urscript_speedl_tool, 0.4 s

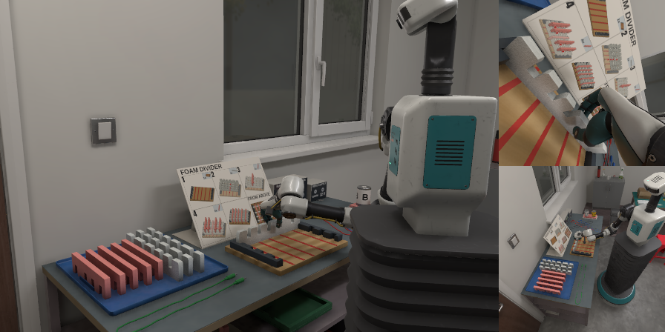R 94 495 1429, 19 90 40, -73 -14 67, 24, tips 14 27 124, 21 66 125, 4 66 125, -10 40 67, -21 39 59. Base. Camera 568, 0 19 98, 100 -1 0

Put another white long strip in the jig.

speedl(in_tool([-0.009, 0.017, -0.067, -0.04, 0.02, -0.10]), a=5)
rq_move(192)
set_thumb([0.000, 0.000, 0.000])
set_index([0.007, -0.002, 0.000])
set_middle([0.005, 0.000, 0.000])
set_ring([0.000, 0.000, 0.000])
set_little([0.000, 0.000, 0.000])
set_base([0.000, 0.000, 0.000])
